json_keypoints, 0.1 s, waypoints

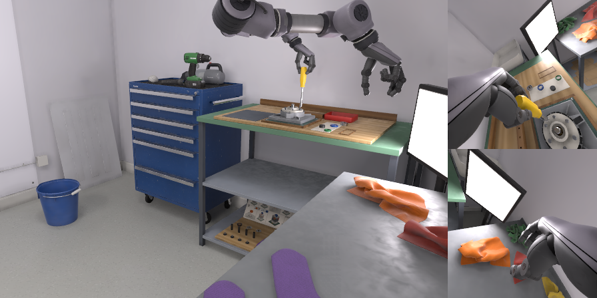R 380 -400 1120, 0 0 -100, 98 -18 0, 53, tips 15 13 124, 24 81 125, 5 81 126, -11 40 66, -27 38 59. L 468 402 1114, -3 -2 -100, -82 57 1, 21, tips 15 -25 124, 22 -61 126, 5 -62 125, -12 -43 55, -28 -40 51. Base. Camera -215 -1330 1243, 15 95 -29, 99 -15 1
{"right": {"points": [379.9, -400.2, 1240.2, 344.0, -393.8, 1120.3, 415.5, -406.5, 1120.2], "thumb": [14.8, 13.2, 124.3], "index": [23.6, 80.7, 125.3], "middle": [5.0, 80.9, 125.7], "ring": [-11.3, 39.7, 66.0], "little": [-27.1, 37.8, 59.1]}, "left": {"points": [471.3, 404.5, 1233.7, 451.0, 413.5, 1113.9, 484.8, 390.2, 1113.5], "thumb": [14.9, -25.3, 124.1], "index": [21.7, -61.2, 125.6], "middle": [5.0, -61.6, 124.5], "ring": [-11.8, -42.7, 55.2], "little": [-27.7, -40.0, 50.9]}, "base": [0.0, 0.0, 0.000]}

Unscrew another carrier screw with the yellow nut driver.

{"right": {"points": [380.0, -400.9, 1240.6, 343.9, -394.2, 1120.6, 415.7, -407.0, 1120.5], "thumb": [15.4, 12.5, 124.1], "index": [23.8, 81.2, 125.3], "middle": [5.0, 80.7, 125.7], "ring": [-11.4, 39.7, 66.1], "little": [-26.9, 38.0, 58.2]}, "left": {"points": [465.2, 392.2, 1235.8, 455.1, 401.4, 1115.9, 466.0, 377.8, 1116.0], "thumb": [20.5, -64.2, 107.1], "index": [19.7, -41.5, 116.9], "middle": [5.0, -40.9, 112.8], "ring": [-11.6, -42.5, 55.5], "little": [-27.4, -39.5, 51.1]}, "base": [-0.4, -0.3, 0.000]}
